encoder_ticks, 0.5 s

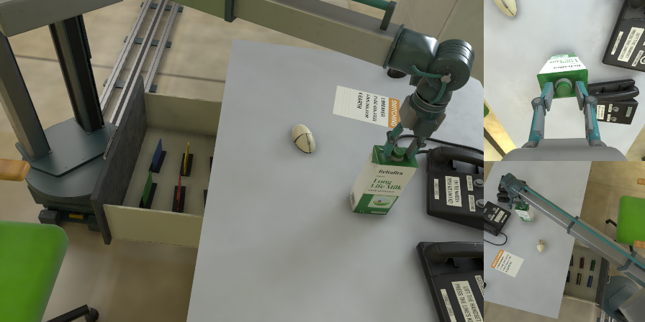R joints -19 92 286 296 2 -92 -112, 1030 351 585, -1 2 -100, 75 67 1, 40. Torso joints 643. Base. Camera 1191 -357 1211, -43 50 -76, 68 73 10
1828,3089,286,296,2066,1005,770,40,643,0,0,2048

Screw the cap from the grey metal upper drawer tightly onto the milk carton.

1824,3089,285,296,2048,1008,648,0,643,0,0,2048
